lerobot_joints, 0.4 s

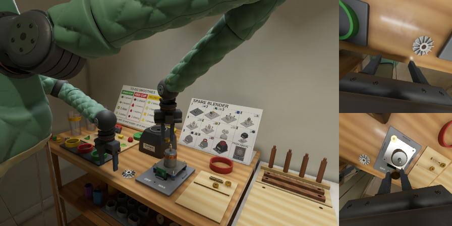R joints -18 113 -15 141 -103 53 -147, 423 -450 188, 0 -1 -100, 40 -92 1, 24. L joints 69 4 -108 120 -119 84 104, 356 -204 48, 0 -1 -100, -29 -96 1, 74. Torso joints 862. Base. Camera -314 -654 524, 93 25 -28, 27 -96 3
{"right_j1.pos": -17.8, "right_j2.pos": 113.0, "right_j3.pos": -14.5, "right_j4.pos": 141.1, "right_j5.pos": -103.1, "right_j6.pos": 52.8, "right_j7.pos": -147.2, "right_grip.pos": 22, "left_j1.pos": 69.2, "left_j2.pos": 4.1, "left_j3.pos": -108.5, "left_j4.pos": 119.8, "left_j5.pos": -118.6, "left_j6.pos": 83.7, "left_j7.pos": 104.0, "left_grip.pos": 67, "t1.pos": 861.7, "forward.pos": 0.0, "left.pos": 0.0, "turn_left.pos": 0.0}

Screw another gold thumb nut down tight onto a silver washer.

{"right_j1.pos": -35.0, "right_j2.pos": 109.4, "right_j3.pos": 0.5, "right_j4.pos": 141.9, "right_j5.pos": -110.1, "right_j6.pos": 55.9, "right_j7.pos": -151.3, "right_grip.pos": 16, "left_j1.pos": 69.2, "left_j2.pos": 4.1, "left_j3.pos": -108.5, "left_j4.pos": 119.9, "left_j5.pos": -118.5, "left_j6.pos": 83.8, "left_j7.pos": 104.0, "left_grip.pos": 67, "t1.pos": 860.9, "forward.pos": 0.0, "left.pos": 0.1, "turn_left.pos": 0.0}
